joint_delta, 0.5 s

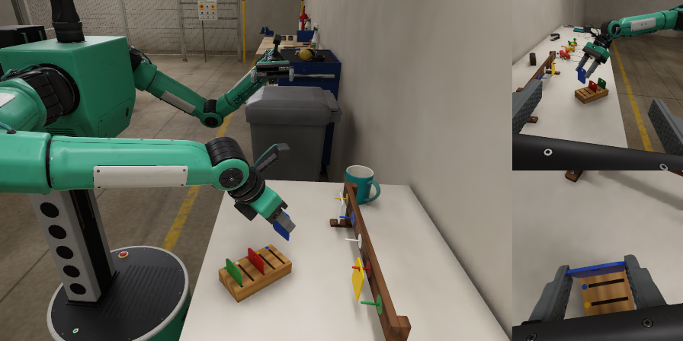R joints 104 68 -113 95 -74 44 -19, 670 -397 134, 46 38 -80, 63 -78 -1, 54. L joints 48 21 -16 93 -71 77 -48, 632 83 323, -1 -100 -7, -100 1 -6, 110. Torso joints 625. Camera 664 -963 550, -7 88 -47, 100 8 0

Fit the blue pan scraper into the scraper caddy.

R491502473497512469475494 L501500500501500500501500 T499
